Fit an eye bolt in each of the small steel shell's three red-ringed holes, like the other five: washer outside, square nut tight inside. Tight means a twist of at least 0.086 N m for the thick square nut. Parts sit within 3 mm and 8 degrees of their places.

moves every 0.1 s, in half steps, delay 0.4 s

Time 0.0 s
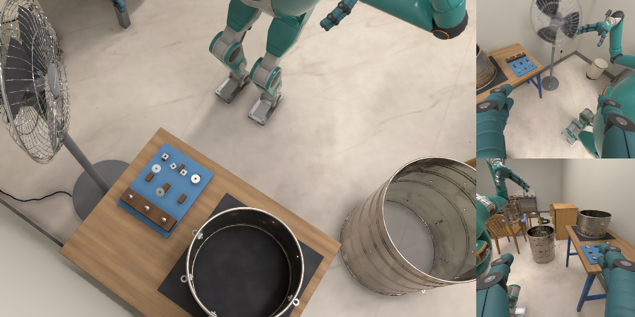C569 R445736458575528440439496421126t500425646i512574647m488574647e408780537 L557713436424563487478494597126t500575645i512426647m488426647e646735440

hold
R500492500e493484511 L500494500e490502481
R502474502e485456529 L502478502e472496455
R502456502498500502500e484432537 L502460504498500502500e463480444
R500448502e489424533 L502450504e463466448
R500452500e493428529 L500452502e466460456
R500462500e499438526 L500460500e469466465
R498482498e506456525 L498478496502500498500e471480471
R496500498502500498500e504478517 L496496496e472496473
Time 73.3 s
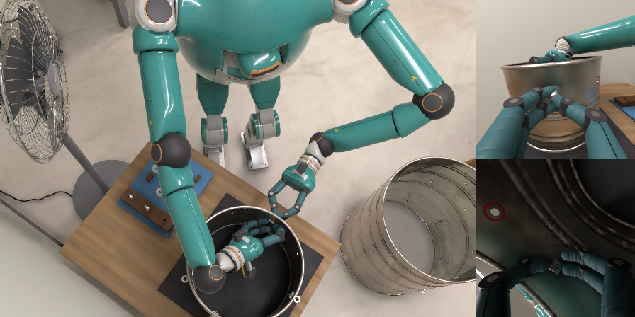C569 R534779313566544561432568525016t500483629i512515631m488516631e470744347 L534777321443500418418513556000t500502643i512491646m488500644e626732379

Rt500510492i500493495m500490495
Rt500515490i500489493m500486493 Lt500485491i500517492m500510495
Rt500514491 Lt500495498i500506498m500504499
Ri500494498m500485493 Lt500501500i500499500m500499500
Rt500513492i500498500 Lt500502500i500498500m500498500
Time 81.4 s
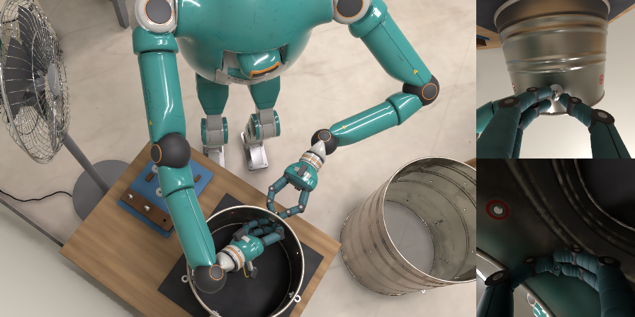C569 R535779313566544561433571523005t500489630i512505629m488516631e470745348 L535774321443500418582487444007t500512646i512487647m488488647e634761403

Rm500491496 L494500499444500416500t500495497i500503498m500504498e500454460
L494498497442500412500t500484492i500511495m500510495
L496498498442500412500t500475486i500518491m500516491
L496500500442500412500t500475485i500521489m500517490
Rm500490496 L494500501440500412500t500477485e489462465
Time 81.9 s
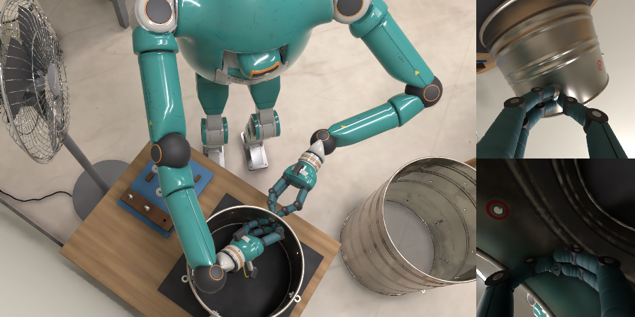C569 R535779313566544561433571523005t500489629i512505629m488516631e470745348 L534774321443500418571448452000t500509646i512491647m488495647e634757400

L496500502440500414500t500478486
L496500500440500414500
L496502500442500412500e487466471
L498502498442502412500
L498502498442502412500
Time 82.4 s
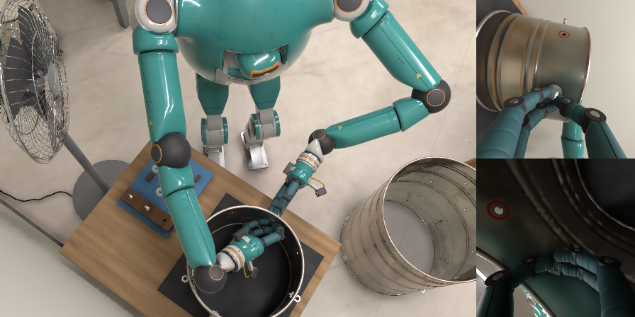C569 R535779313566544561433571523005t500489629i512505629m488516631e470745348 L534775321444500417504400497000t500502643i512491646m488499644e632746391

L500502498440500412500e483468472
L500500496440500412500
L500500496442502412500
L502498496446502418500t500484490i500516492m500511494
L500498496465500448500t500494497i500506498m500504498
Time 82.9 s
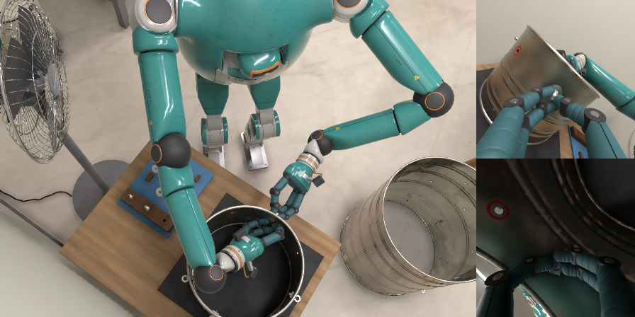C569 R535779313566544561433571523005t500489629i512505629m488516631e470745348 L533777321444500417433440545000t500502643i512491646m488499644e629738384

L498496498488500481500t500501500i500499500m500499500e491488491
Lt500502500i500498500m500498500
Lt500502500i500497500m500497500
Lt500503500i500496500m500496500
Lt500515500i500487500m500486501
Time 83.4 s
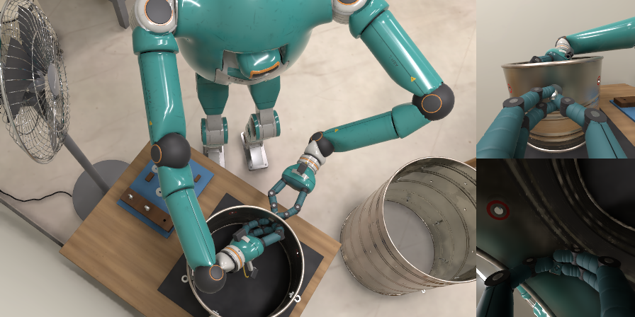C569 R535779313566544561433571523005t500489629i512505629m488516631e470745348 L534778321444500417418513556000t500504644i512491646m488498645e625731378

Lt500518501i500485501m500486502
Li500485501m500486502
Lt500505501i500488501m500489501
Lt500499501i500499501m500493501
Rt500503499m500491495 Li500505500m500498500
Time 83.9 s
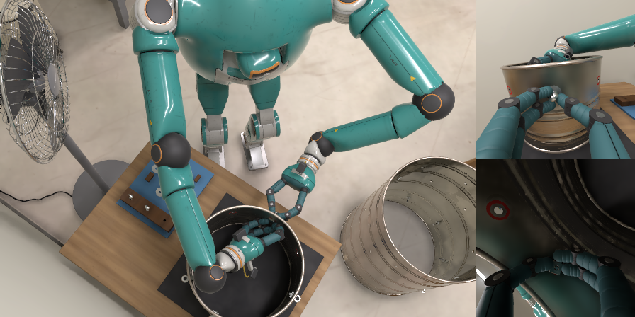C569 R535779313566544561433571523005t500488630i512505629m488516631e470745348 L534777321444500417418513556008t500513644i512486645m488490645e625730378

L502502502503500506500i500507500m500501500
L500500502525500537500i500507500m500502500
L500498502546500569500i500504500
L500498504556500586500i500501500e518528522
L498498504558500588500
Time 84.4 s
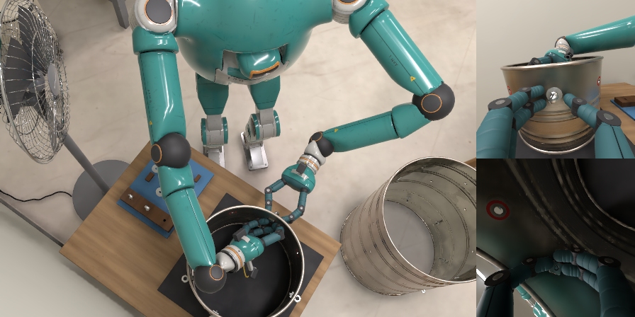C569 R535779313566544561433571523005t500488630i512505629m488515631e470745348 L534777321444500417418511556025t500521646i512477647m488479646e625730378

L498496504558502588500
L500496504558500588500
L500496504558500588500e512528523
L500494504558500588500
L500494502558500588500
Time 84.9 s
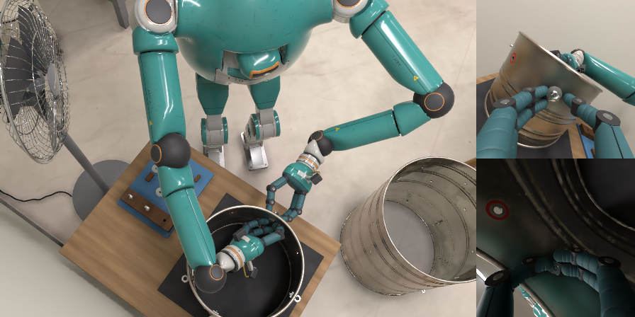C569 R535779313566544561433571523005t500488630i512505629m488515630e470745348 L533777321444500417435438544023t500520646i512481647m488480646e628736382

L502496502558500588500
L504496500558500588500e509532527
L504496500558500586500
L502496500558500586500
L504498498558500588500t500495500i500504500m500503500
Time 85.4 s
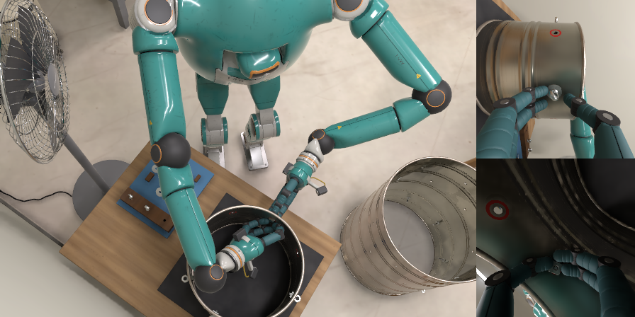C569 R535779313566544561433571523005t500488630i512505629m488515630e470745348 L533775322444500417508400495023t500520646i512480647m488480646e632745390

L504498498556500588500i500505500m500504500e499540534
L504500498554500582500t500494500m500504500
L502500498535500552500t500494500i500505500m500504500
Lt500495500i500505500m500504500
Lt500495500i500505500m500504500
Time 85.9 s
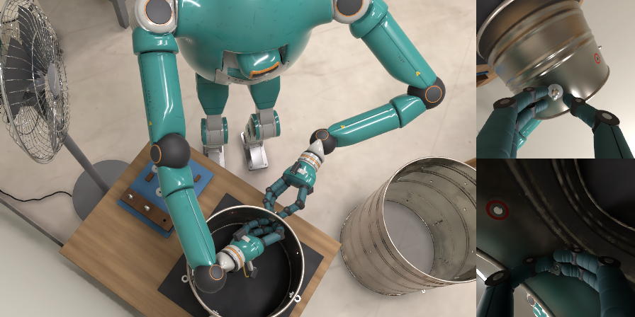C569 R535779313566544561433571523005t500488630i512505629m488515630e470746348 L535774321443500418572452450019t500518646i512482647m488481646e634754398

L500500502495500493500t500495500i500505500m500504500
L498500502475500463500t500495500i500505500m500504500
L496498500454500431500t500499499i500505500m500504500
L494498499444500416500i500501500m500505500
L494498497440500412500t500500499m500505500e496456459
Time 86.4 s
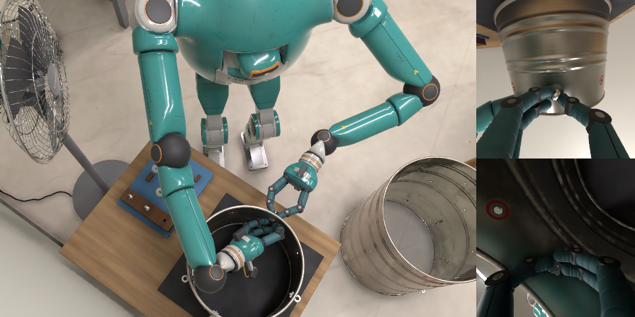C569 R535779313566544561433571523005t500488630i512505629m488515630e470745348 L535774321443500418582487444005t500510646i512489647m488487646e634759402

L496498498440500412500m500505500
Rm500492497 L496498498440500412500t500489495i500510496m500505497
L496500496440500412500t500480490i500519492m500512494e489460467
L496500496440500412500t500473484i500525487m500516490
L496500498440500412500t500478487i500524488
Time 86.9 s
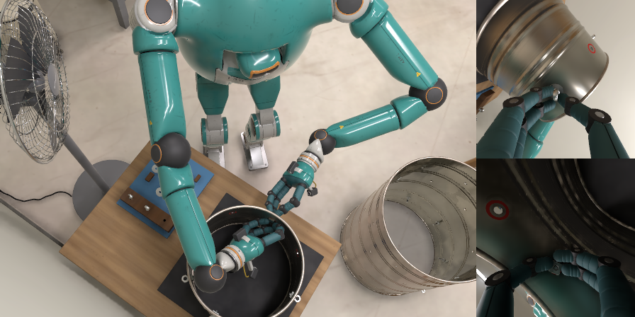C569 R535779313566544561433571523005t500488630i512505629m488515630e470745348 L534775321443500418543414471002t500511646i512489647m488494647e633749394

L496500500440500412500t500480487i500522489
L496500498440502412500e483466468
L498500498440502412500
L498498496440502412500
L498498496440502414500e480466474
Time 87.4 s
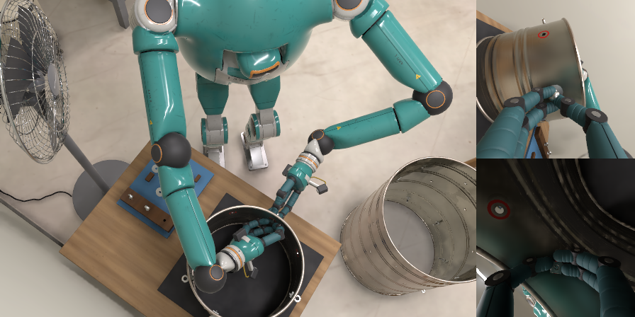C569 R535779313567543561433571523005t500488630i512505629m488515631e470745348 L533776321444501417472406518000t500503643i512492646m488499643e631742387

L500498496440502412500
L500498496444500418500
L498496496465500448500
L496496498488502481500
Li500521490
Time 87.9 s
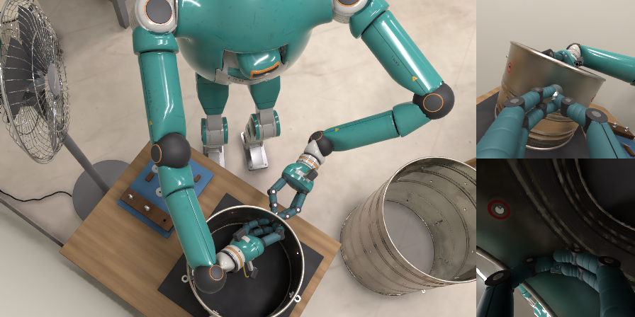C569 R535779313566543561433571523005t500488630i512505629m488515631e470745348 L534777321444500417418485556000t500503643i512492646m488499643e626732379

hold
Lt500485491i500516493m500509495
R500500502 Lt500495497i500506498m500503498
R500502502500500502500 Lt500501500i500499500m500499500
Lt500502500i500498500m500498500
Ri500501500 L496496498503500506500t500503500i500496500m500497500
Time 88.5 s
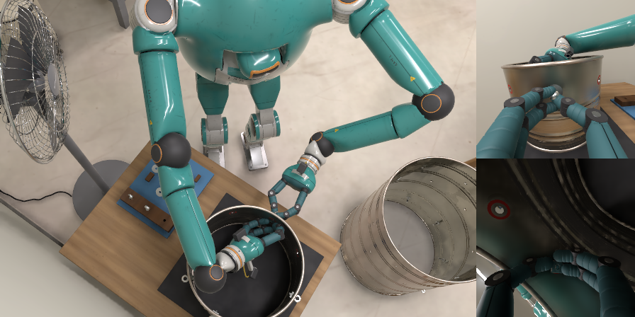C569 R535779313566543561433571523005t500488630i512505629m488515631e470745347 L534778321444500417418513556000t500503643i512492646m488499643e625730378

Rt500504497m500493497 L498496498525500537500t500503500i500495500m500496500e505508507
L500496500547500571500t500512501i500488501m500488502
R500500500m500494497 L500496502556500586500t500514501i500486501m500487502
L498496502558500588500t500514501i500486501m500489502e516528522
Rt500504497 L498498504558502588500t500510501i500492501m500493501
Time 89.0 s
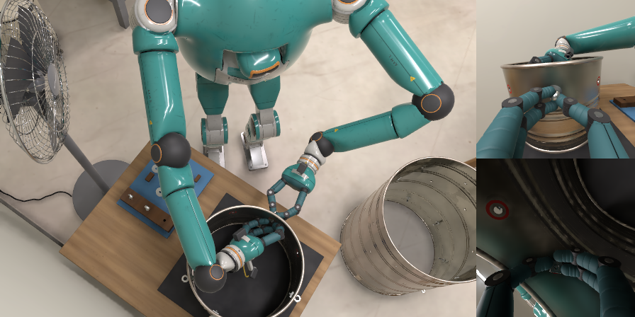C569 R535779313566544561432570523006t500488631i512506629m488515630e470745348 L534777321444500417418508556000t500507643i512491645m488496644e625730378

Rt500502498i500501501m500495498 L498496504558500588500t500502501i500500501m500496501
Ri500502501 L500496504558500588500t500498501i500504501
L500496502558500588500i500504500e512528523
R500500500502500500500 L500496502558500586500
Rt500503498 L500494502558500588500t500499500
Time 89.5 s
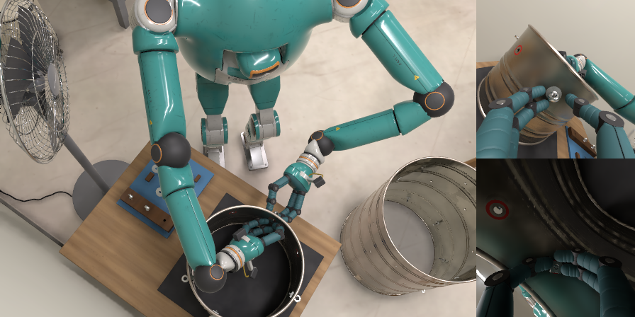C569 R535779313566544561432570523006t500487631i512506629m488514630e470745348 L534776321444500417453418532028t500524645i512476647m488482646e630739385

L504496500558500588500
Rt500504498i500499500 L504496498558500588500e509530529
L504496498558500588500
L502498498558500588500t500495500i500504500m500504500
L504500498558500588500t500494500i500505500
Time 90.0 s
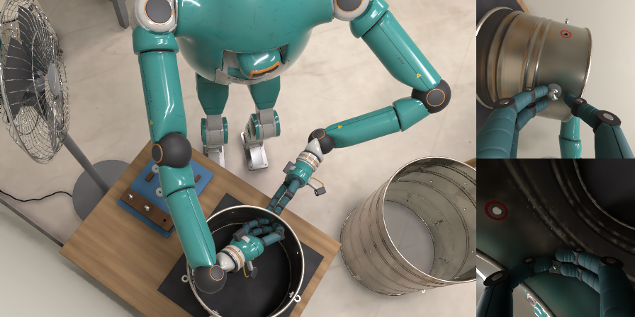C569 R535779313566544561432570523007t500487630i512508630m488514630e471744347 L534775322444500417531407479023t500521646i512480647m488481646e633748392

L504500498552500581500t500494500i500505500m500505500e501536530
L504500498533500549500t500494500i500505500m500505500
L500500498512500517500t500494500i500505500m500505500
Lt500494500i500505500m500505500
L500500500497500494500t500494500i500505500m500505500
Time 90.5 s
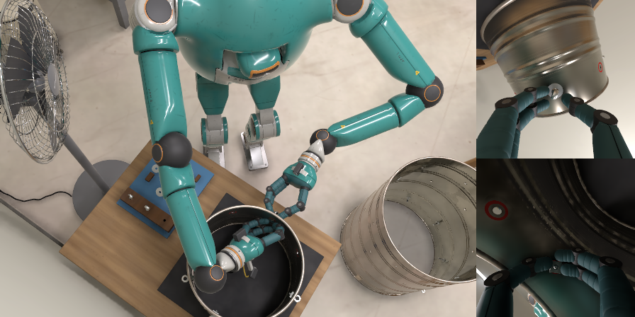C569 R535779313566544561432570523007t500487631i512507629m488514630e471744347 L535774321444500417579470446016t500517646i512483647m488484646e634756399

Rm500496499 L498500500475500463500t500495500i500505500m500505500
L496500500452500431500t500499500i500506500m500505500
Rt500503498i500501500 L494498499444500416500t500497499i500502499m500501500
Rm500495498 L494498497442500412500t500488494i500509496m500506497
Rt500504497i500500499 L494498497440500412500t500478488i500516492m500513493e494456461
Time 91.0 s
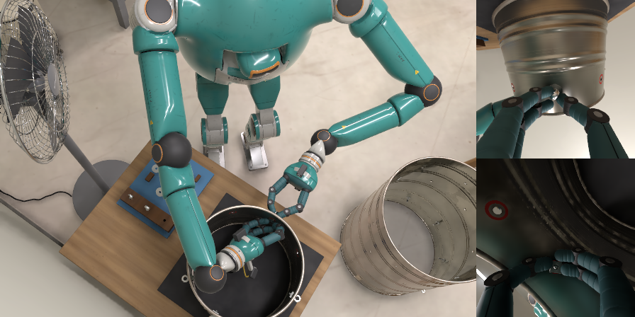C569 R534779313566544561432570523006t500487631i512507629m488514630e471744347 L535774321444500417580474446001t500509646i512490647m488491647e634757400

Ri500499499m500494497 L496500498440500412500t500472483i500523489m500518490
Rt500505497i500498499m500493497 L496502498442500412500t500473483i500522489m500514492
L496500498440500412500
Rt500503498i500500501m500495498 L498502498440500412500e485464468
Rt500504498 L498502496440500412500t500478486
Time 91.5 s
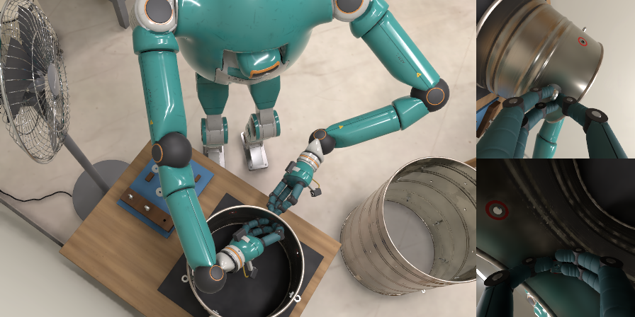C569 R534779313566543561432570523006t500488630i512507629m488514631e471744347 L534775321444500417528406481000t500503644i512491646m488498644e633747391

Rm500494497 L500502496442500412500i500521489
Rt500503498i500501500m500495498 L500500496442502412500
Rt500504498 L503500494440502412500e483464472
Ri500500499m500494498 L503500494440502412500
Rt500505497i500499499m500494497 L503500494440500412500
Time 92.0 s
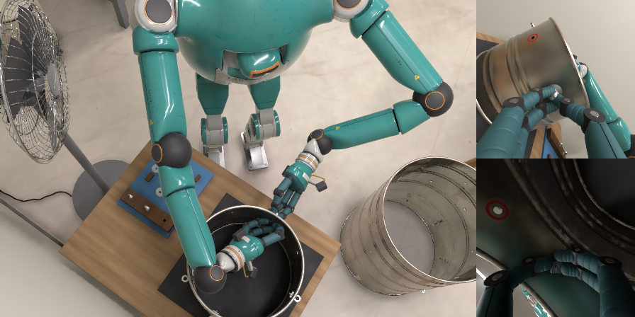C569 R534779313566544561432570523006t500487630i512507629m488514631e471744347 L533776322444500417451419533000t500502644i512491646m488499643e629738384

Rt500506497i500498499m500493497 L503498494446500418500t500483490i500516493m500510495
Rt500505497i500499500 L503496494465500448500t500494497i500506498m500503499e485476485
Rt500506497i500499500 L500496496t500501500i500499500m500499500
Rt500506496 Lt500502500i500498500m500498500
Lt500502500i500496500m500497500
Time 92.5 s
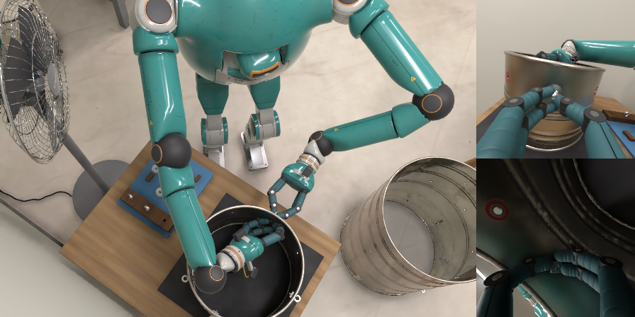C569 R535779313566544561432570523006t500487630i512507629m488514631e470745347 L534778321444500417417495556000t500503644i512491646m488499643e626732379

Lt500503499i500495500m500496500
Lt500513501i500486501m500487502
Lt500515501i500484501m500487502
Lt500515501i500484501m500489502
Lt500506500m500493501
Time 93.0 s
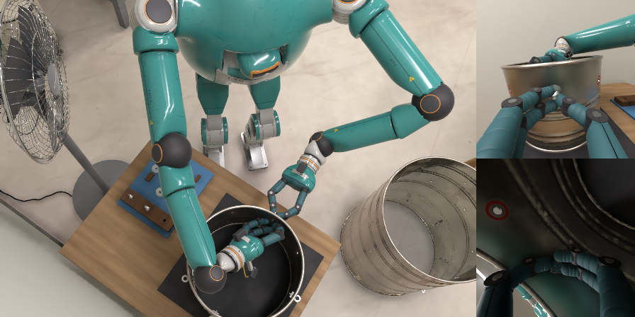C569 R534779313566544561432570523006t500488630i512506629m488514631e471744347 L534777321444500417418513556000t500506644i512490646m488496644e624729377

Rt500504497i500501500m500494497 Lt500501500i500502500
Rt500503498i500502501m500495498 Li500506500m500497501
L500500502503500506500i500507500
Rt500503499 L500500502525500537500
Rt500503498 L500500502546502569500
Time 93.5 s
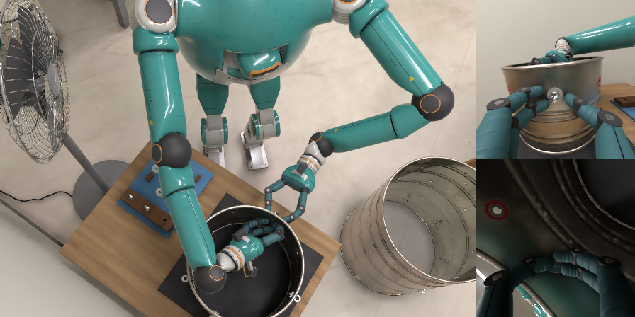C569 R534779313566544561432570523006t500487630i512506629m488514631e471745347 L534777320444500417418513556027t500522645i512474646m488482646e624729377

L500498502556502584500
L498498502558500586500e516526522
Rt500504498i500499500m500494498 L496496504558500588500m500501500
Rt500503498i500501500m500495498 L498496504558500588500
L500496504558500588500
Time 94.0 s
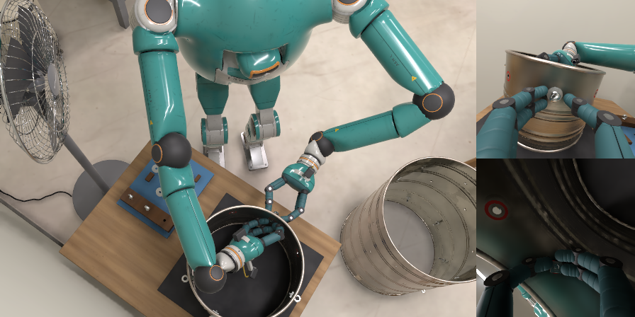C569 R534779313566544561432570523007t500487630i512507629m488514631e471745347 L534777321443500418421472554023t500521645i512480646m488480647e626732379

Rm500496498 L500496502558500588500e514526523
L502496502558500586500
Ri500499500 L502494500558500588500
L502496500558500588500
Rt500504498 L502496500558500588500e509532527
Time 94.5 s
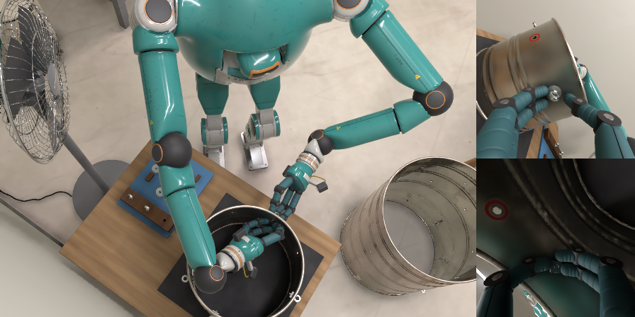C569 R534779313566544561432570523007t500487630i512508629m488514631e471744347 L533776321444500417475405517023t500521645i512480646m488481647e630740386

L504496498558500588500
L504498496556500586500t500496500i500504500m500504500
L504500498558500588500t500495500m500505500
L504500498554500582500i500504500m500505500e501536530
L504500498533500551500t500495500i500504500m500505500
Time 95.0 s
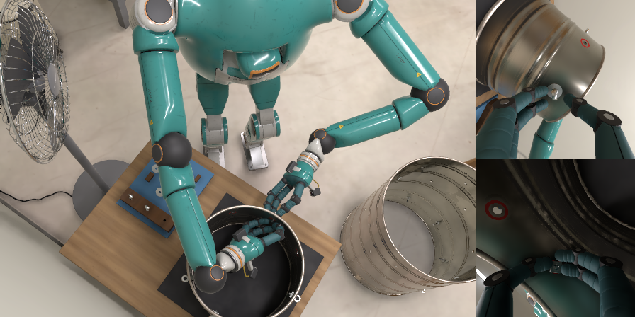C569 R534779313566544561432570523007t500487630i512507629m488514630e471744347 L534774321444500417552422465023t500521645i512480646m488481647e633749393

Lt500495500i500504500m500505500
L500500500502500502500t500495500i500504500m500505500
L498500500497500494500t500495500i500505500m500505500
L498500500475500463500t500495500m500505500
L496498500452500431500t500495500i500505500m500505500
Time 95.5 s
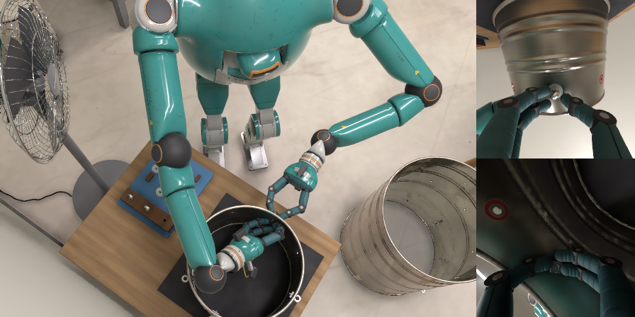C569 R535779313566544561432570523006t500487630i512507629m488514630e470745347 L535774321443499418582487444010t500514645i512486646m488488647e634758401

L496498500444500416500t500495500i500505500m500504500e498456464
L494500499442500412500t500492496i500507497m500507497
L496500498442500412500t500482490i500515493m500513493
Rm500495498 L496502498440500412500t500475483i500522488m500518489e489462465
Rt500504497m500494497 L496502498440500412500t500476484i500521489m500514491
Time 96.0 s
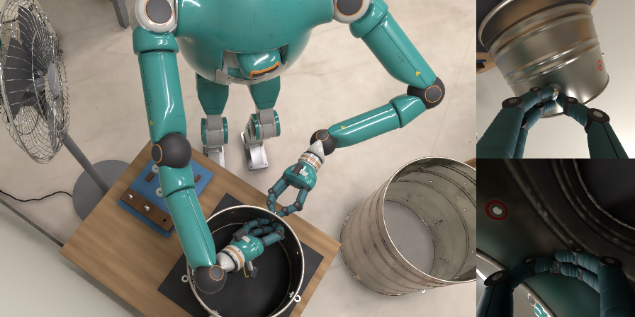C569 R534779313566544561432570523006t500488630i512507629m488515631e471745347 L534774321443500418566440455000t500509646i512490647m488494647e634752396

Rt500505497i500499500 L496500500440500412500t500478486i500521490m500515492
Rt500506496i500498499m500493497 L498500498440500412500t500479487
Rt500504498i500500499m500495499 L498502498442500414500m500514493e485466472
Rt500503498i500501500 L500502498440500414500t500481489i500519491m500512494
L500500496440502412500t500479486i500521490m500514492
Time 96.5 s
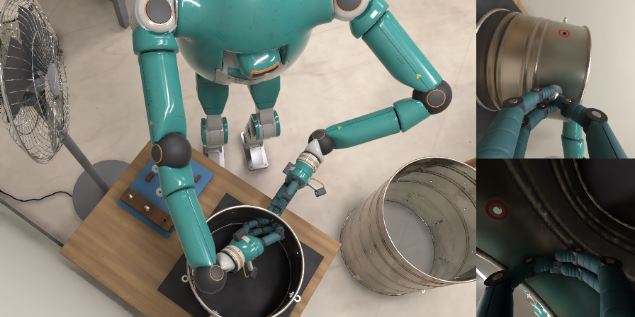C569 R534779313566544561432570523006t500488630i512507629m488515630e470745347 L533775321443500418495400503000t500503643i512491646m488500643e631742388

L502500496442502412500e482466474
Rt500504497 L502500496440500412500
Rt500505497m500495498 L502500496440500414500
Ri500499500 L502498496446502418500t500481488i500519491m500512493e480466478
L500496496467502449500t500483490i500517493m500510495
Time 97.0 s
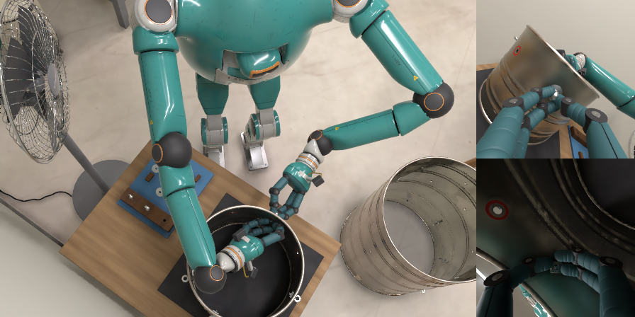C569 R534779313566544561432570523006t500487630i512507629m488514631e471744347 L533777321444500417433440545000t500504644i512491646m488501644e628736382

L500496498488502481500t500487493i500513495m500507497
Rt500506496m500494497 Lt500484491i500515493m500509495
Ri500499499 L498496498500500500500t500481489i500517492m500511494
Lt500479487i500519491m500513493
Lt500478486i500520490m500514492
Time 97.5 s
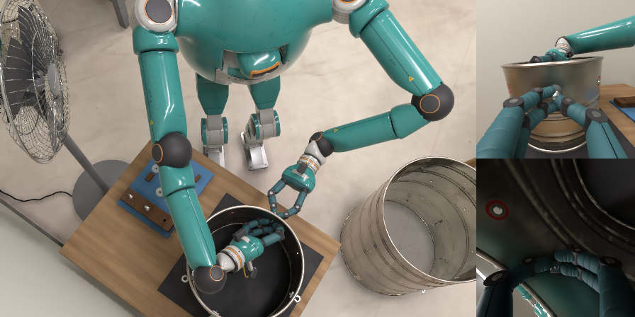C569 R534779313566544561432570523006t500487630i512506629m488514631e471744347 L534777321444500417418512556000t500504644i512492646m488500644e623729377

R500500502500502502500t500508495i500498499m500492496 Lt500483490i500515493m500510494
R500502502504504504500t500513491i500495497m500488494 Lt500494497i500505498m500503498
R498502502507506507500t500516488i500492495m500485492 Lt500501500i500499500m500499500
R500502502509506509500 Lt500502500i500498500m500498500
R500502502507506509500t500517488i500495498m500483491 L498496498503500506500t500503500i500496500m500497500
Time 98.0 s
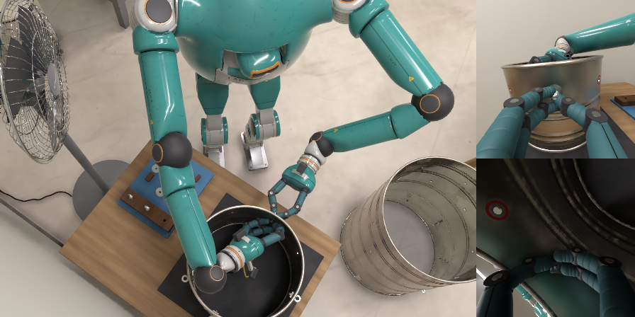C569 R535779313566544561432570523006t500487630i512506628m488514631e471744347 L534778321444500417418513556000t500504644i512492646m488501644e623728377

R500502500506504505500 L498496500525500537500t500503499i500495500m500495500
L498498502547502571500t500512501i500486501m500485502
L498498502556500586500t500514501i500484501m500484502e520528522
L500500502560500588500t500514501i500484501m500484502
L498500504560500588500t500507500i500491501m500489501
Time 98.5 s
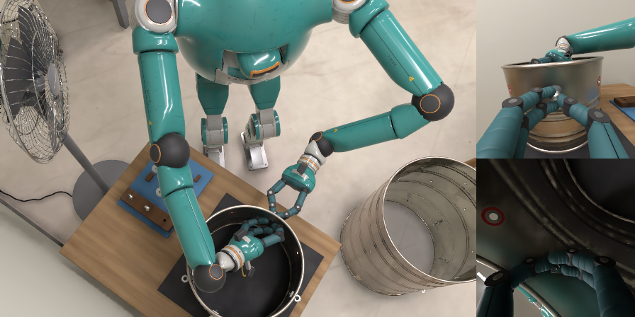C569 R534779313566544561429564531002t500488630i512499625m488515631e470745348 L534777321444500417417500556000t500509644i512491645m488498644e624729378

Rt500516489i500498499m500482491 L498498504560500588500t500501500i500502500m500493501e516532524
Rt500516488i500497499 L500496504558500588500t500497500i500506500m500499501
Rt500517487m500481490 L502496502558500588500
R502500502i500496498 L502496502558500588500m500502500e514528525
L502496502558500588500
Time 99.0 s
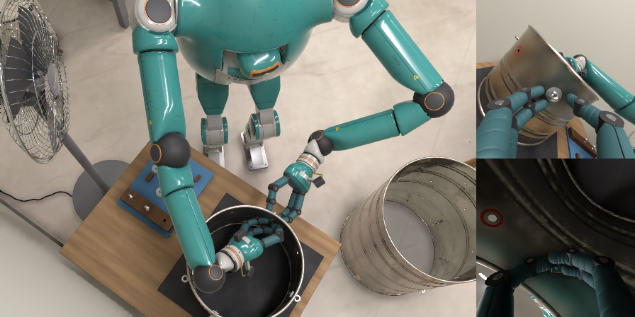C569 R534779313566544561429563531001t500489630i512499625m488515631e470745348 L533776321444500417447424536030t500524645i512474646m488480646e628736383

L502496500558500588500m500501500
L502496500558500588500e509532529
L504496500558500588500
L504498498558500588500t500497500i500503500m500504500
L504500498558500588500t500496500i500504500m500505500e503538530
